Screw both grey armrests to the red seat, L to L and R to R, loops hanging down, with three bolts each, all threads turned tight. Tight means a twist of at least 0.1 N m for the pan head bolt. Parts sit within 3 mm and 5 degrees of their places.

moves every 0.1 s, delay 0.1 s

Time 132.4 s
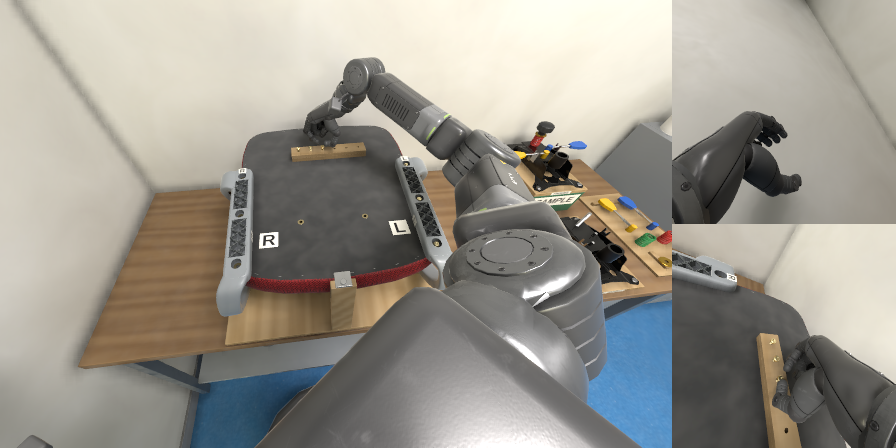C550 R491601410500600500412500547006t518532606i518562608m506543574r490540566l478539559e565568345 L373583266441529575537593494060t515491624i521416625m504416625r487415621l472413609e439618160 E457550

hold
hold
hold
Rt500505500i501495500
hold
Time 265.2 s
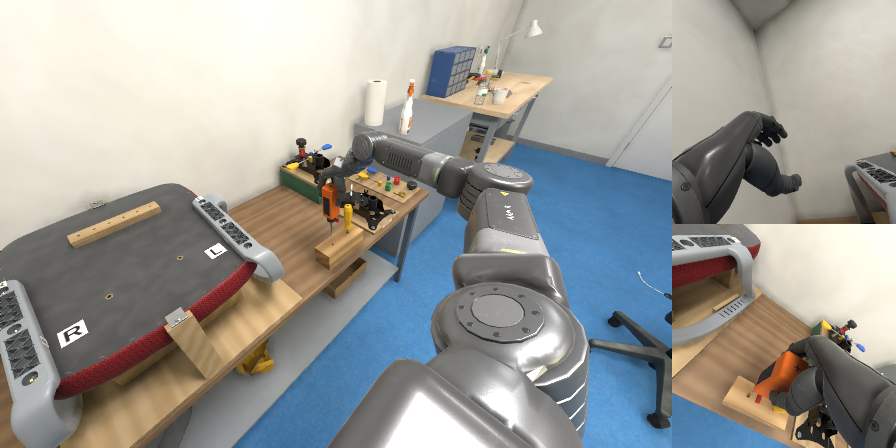C540 R498610416494600494426500567036t516521624i524571626m507572626r490543556l478541551e569559345 L370588253435529571537593497060t515491624i521416625m504416625r487415621l472413609e446622153 E452540

R502504500
R501507500
R500509500
R499512499
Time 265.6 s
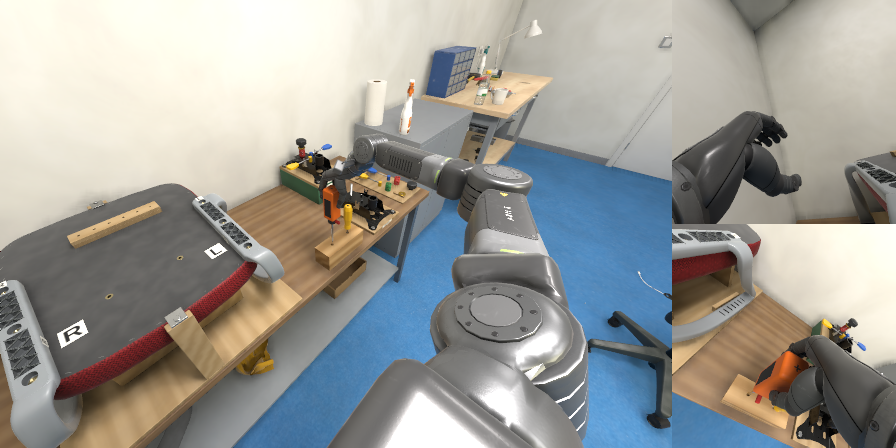C540 R499613416494600494426500567036t516521624i524571626m507572626r490543556l478541551e570559344 L370588253435529571537593497060t515491624i521416625m504416625r487415621l472413609e446622153 E452540

R499514499
R499517499
R500521499
R500528498
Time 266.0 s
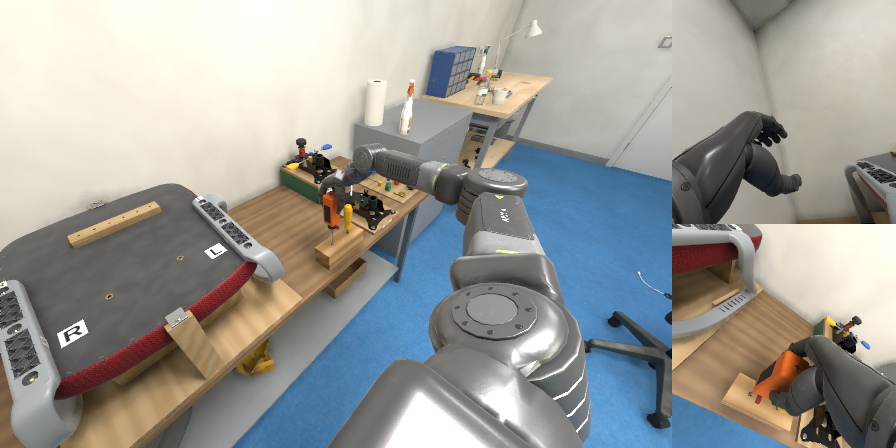C540 R498619417493600495426498567036t516521624i524571626m507572625r490543556l478541551e569561345 L370588253435529571537593497060t515491624i521416625m504416625r487415621l472413609e446622153 E452540

R500538497
R500539498
R500514502
R500502499
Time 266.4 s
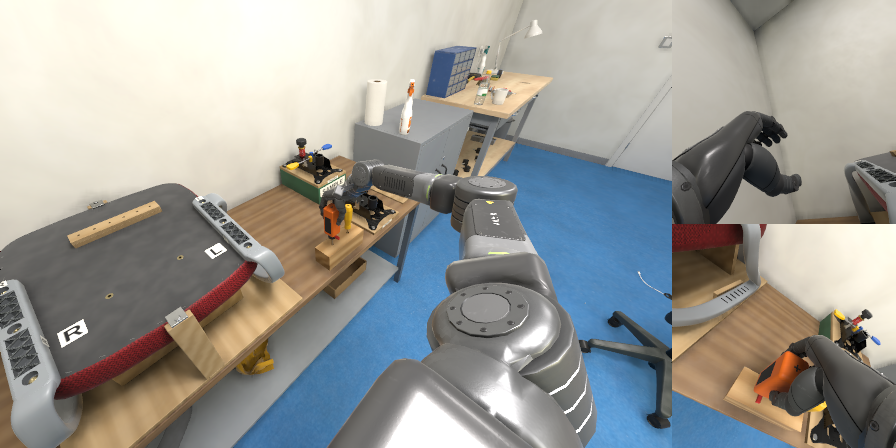C540 R499631416494600494426500567036t516520624i524571626m507572625r490543556l478541551e567565344 L370588253435529570537593497060t515491624i521416625m504416625r487415621l472413609e446622153 E452540

R499498497t502533489m499485494
hold
hold
hold
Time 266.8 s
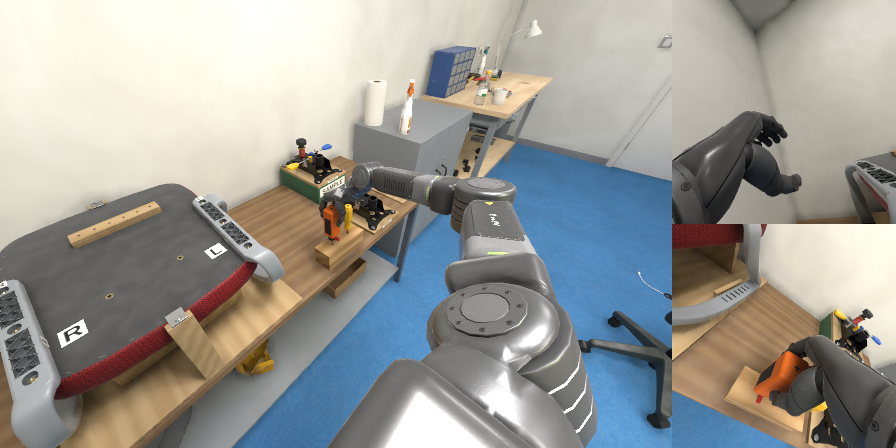C540 R498631416494600494426499567036t516521624i524571626m506572625r490543556l478541551e567565345 L370588253435529571537593497060t515491624i521416625m504416625r487415621l472413609e446622153 E452540

hold
hold
R500499499t501517496i499492498m500492498
Rt501500500i500499500m500499500
Rt500499500i500501500m500501500
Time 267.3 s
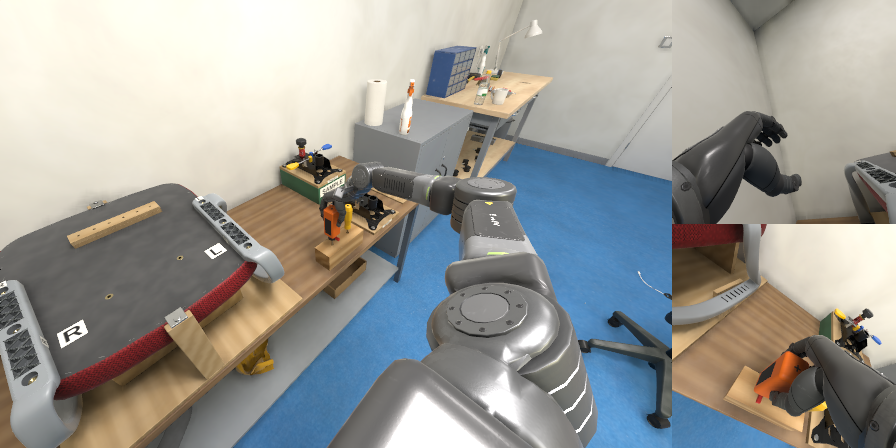C540 R499631416494600494426499567036t515520624i524571626m506572625r490543556l478541551e567566344 L370588253435529571537593497060t515491624i521416625m504416625r487415621l472413609e446622153 E452540

Rt500499500i500502500m500502500
Rt500499500i500502500m500502500
Rt500498500i500503500m500503500
Rt500493500i500508500m500508500r500498504l500499503
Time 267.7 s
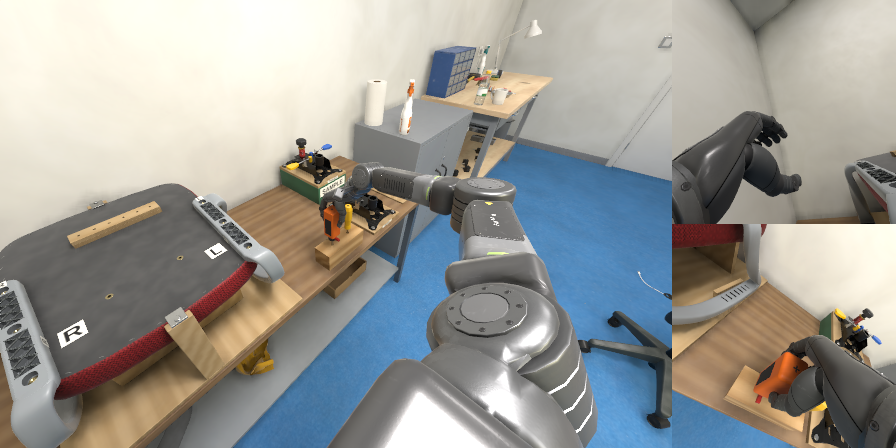C540 R499631416494600494426499567041t516518624i524574626m506575626r490543556l478541551e567566345 L370588253435529571537593497060t515491624i521416625m504416625r487415621l472413609e446622153 E452540

Rt500491500i500510500m500510500
Rm500507500r500498507l501498506
Rt499497500l501499503
Ri499501500r500500504
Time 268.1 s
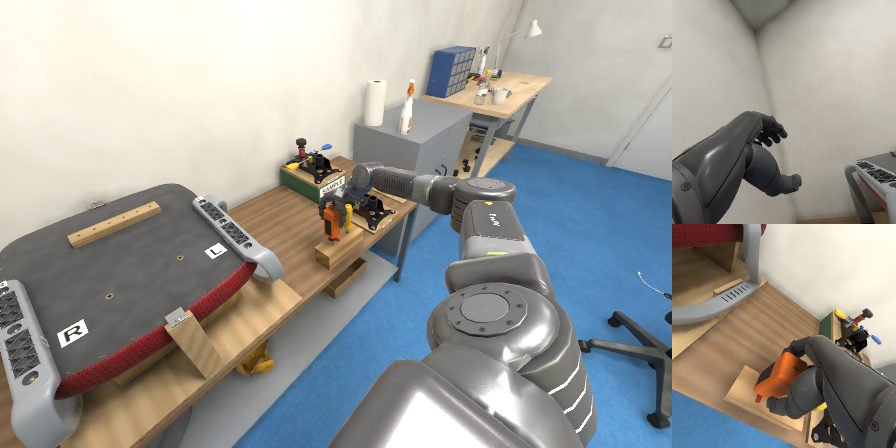C540 R499631416494600494426499567059t516510624i524583626m506584626r490541560l478540554e567566345 L370588253435529571537593497060t515491624i521416625m504416625r487415621l472413609e446622153 E452540

Rr500500502l500500502
Rr500500502
Rr500500502
Rl500500502
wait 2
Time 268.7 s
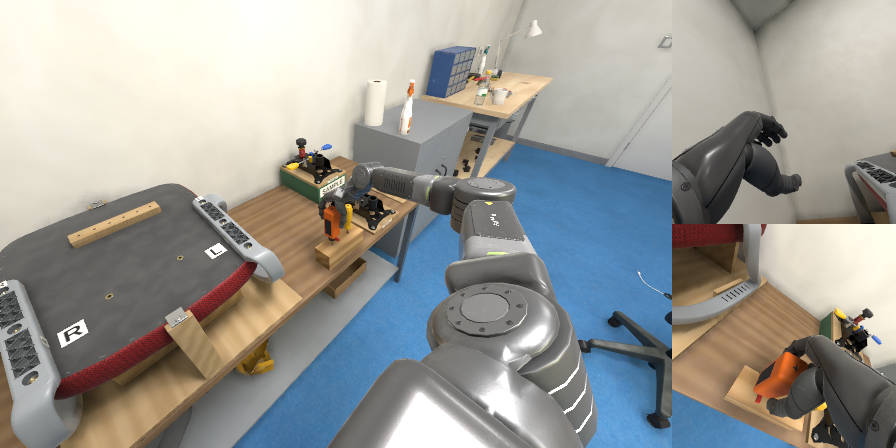C540 R499631416494600494426500567060t515509624i523584626m507584626r490541565l478539559e567566345 L370588253435529571537593497060t515491624i521416625m504416625r487415621l472413609e446622153 E452540

R499491499
R499482499
R499473500
R499470499
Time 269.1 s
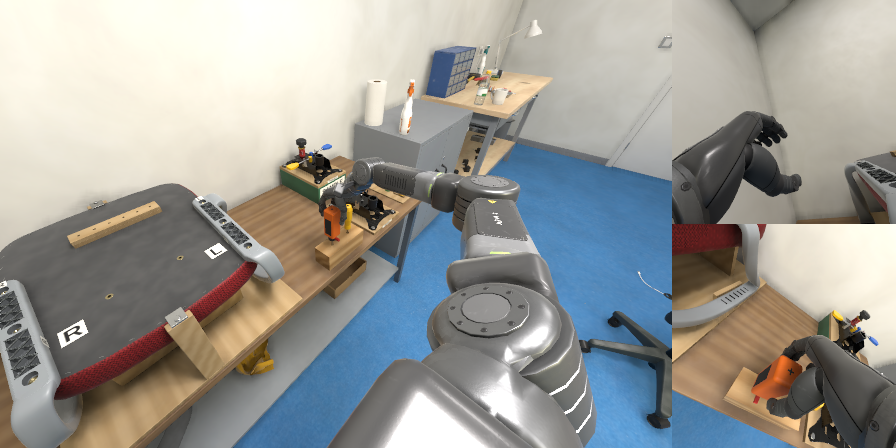C540 R499627416494600494426500567060t515509624i523584626m507584626r490541566l478539559e568564345 L370588253435529571537593497060t515491624i521416625m504416625r487415621l472413609e446622153 E452540

R501466498
R504464495
R510463489
R517464483
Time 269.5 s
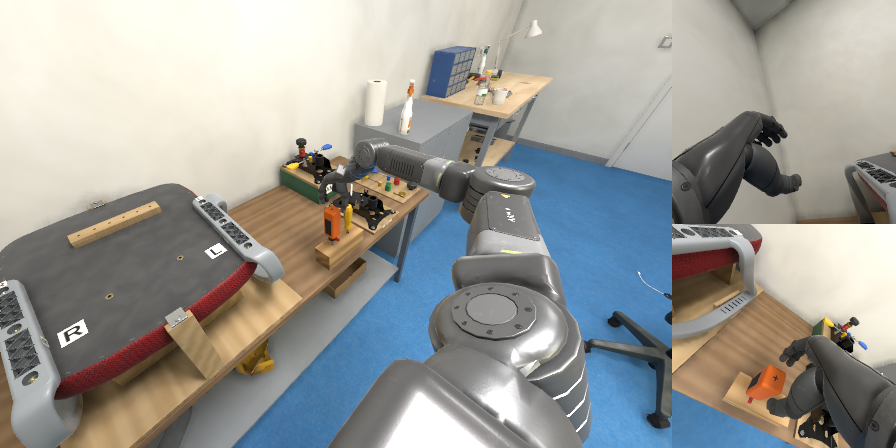C540 R500613415494600494426499567060t515509624i523584626m507584626r490541566l478539559e571560344 L370588253435529571537593497060t515491624i521416625m504416625r487415621l472413609e446622153 E452540

R524467477
R529470473
R531472471
R529473472
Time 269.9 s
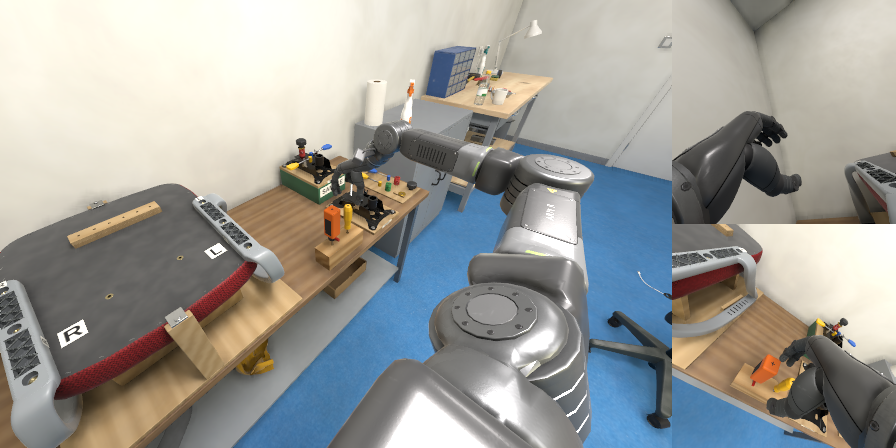C540 R511600405494600495426499567060t515509624i523584626m507584626r490541566l478539559e583552337 L370588253435529571537593497060t515491624i521416625m504416625r487415621l472413609e446622153 E452540

R523478477
R517484483e517491483
R508492491
hold
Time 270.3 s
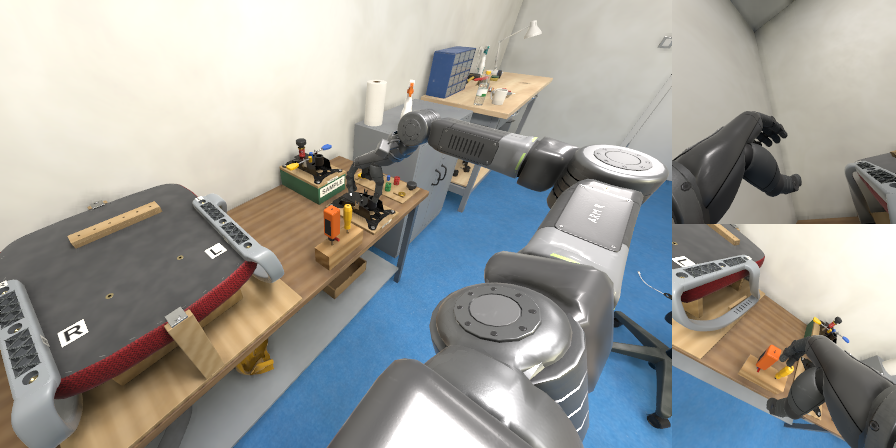C540 R520591396494600495426499567060t515509624i523584626m506584626r490541566l478539559e594544328 L370588253435528571537593497060t515491624i521416625m504416625r487415621l472413609e446622153 E452540

hold
hold
hold
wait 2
R498499501
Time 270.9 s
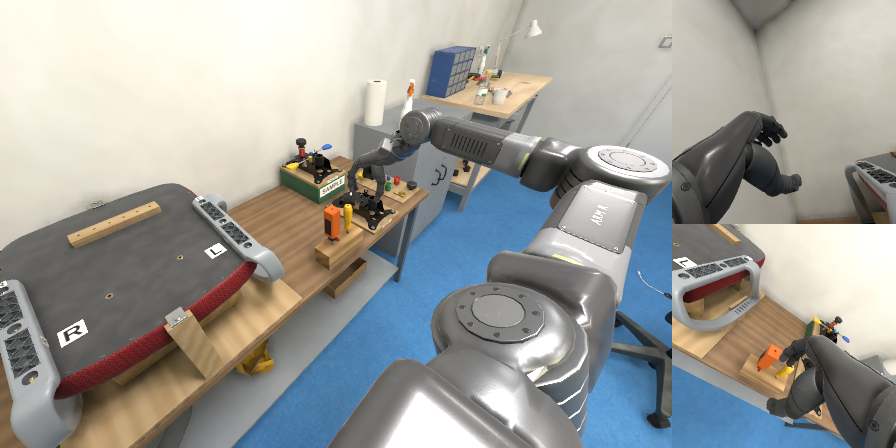C540 R521591396494600494426499567060t515509624i523584626m507584626r490541566l478539559e594544327 L370588253435528571537593497060t515491624i521416625m504416625r487415621l472413609e446622153 E452540

hold
hold
hold
hold
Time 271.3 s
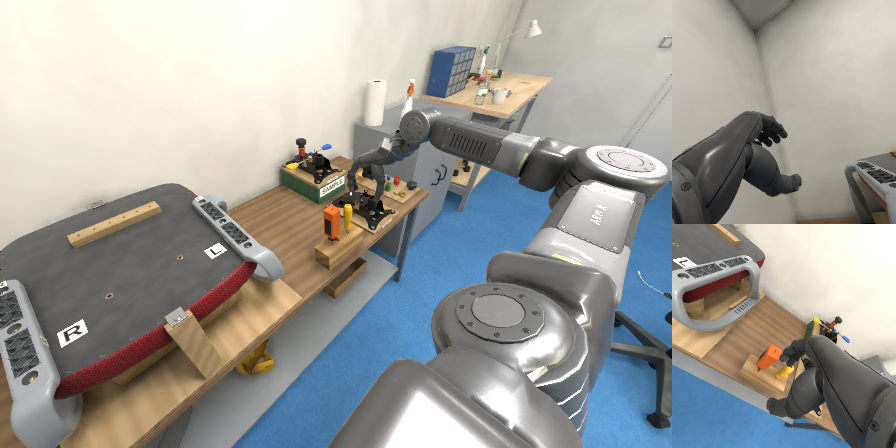C540 R520591396494600494426500567060t515509624i523584626m506584626r490541566l478539559e594544327 L370588253435529571537593497060t515491624i521416625m504416625r487415621l472413609e446622153 E452540

hold
hold
hold
hold
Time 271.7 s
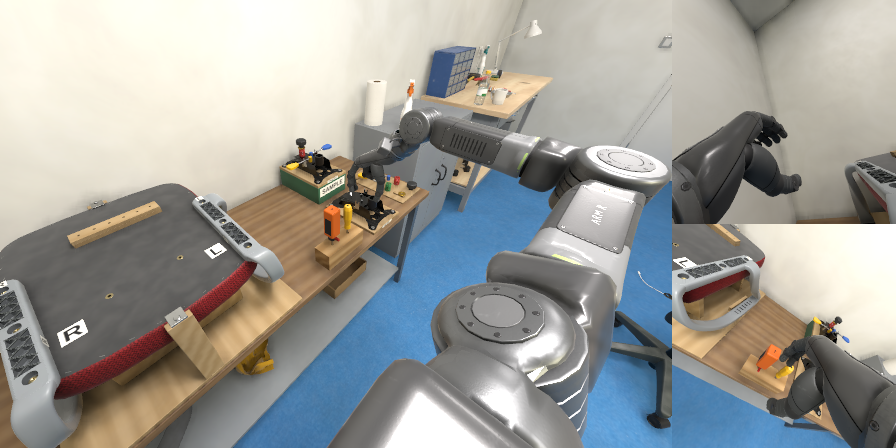C540 R520591396494600494426499567060t515509624i523584626m507584626r490541566l478539559e594544327 L370588253435528571537593497060t515491624i521416625m504416625r487415621l472413609e446622153 E452540

hold
hold
hold
hold
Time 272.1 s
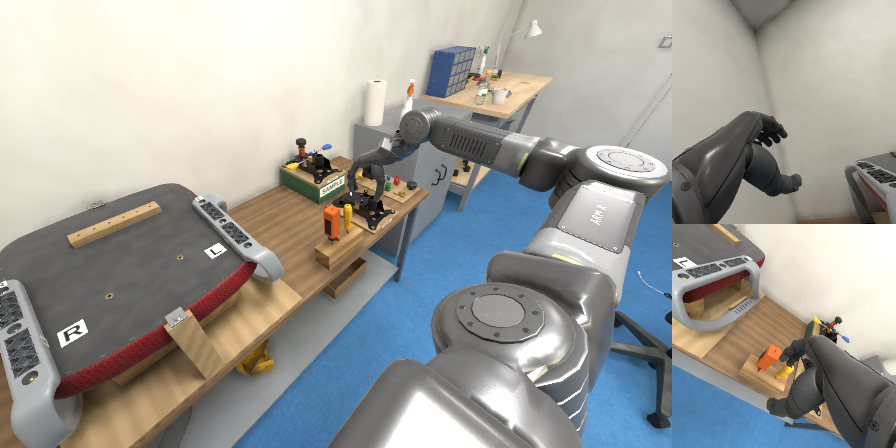C540 R520591396494600494426499567060t515509624i523584626m507584626r490541566l478539559e594544327 L370588253435529571537593497060t515491624i521416625m504416625r487415621l472413609e446622153 E452540

done
